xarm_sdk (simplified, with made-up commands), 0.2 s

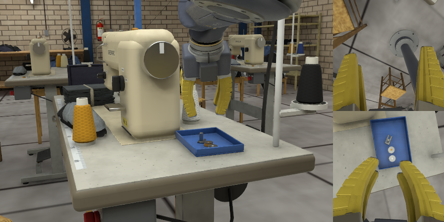R 847 -101 943, 44 25 -87, 57 -82 5, 41. L 473 234 1120, 0 0 -100, 0 -100 0, 110. Camera 177 -462 1094, 80 56 -20, 57 -82 -2
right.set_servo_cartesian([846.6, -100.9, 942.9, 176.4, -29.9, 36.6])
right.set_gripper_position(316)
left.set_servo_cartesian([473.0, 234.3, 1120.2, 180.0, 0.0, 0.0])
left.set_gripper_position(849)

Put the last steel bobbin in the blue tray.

finish()
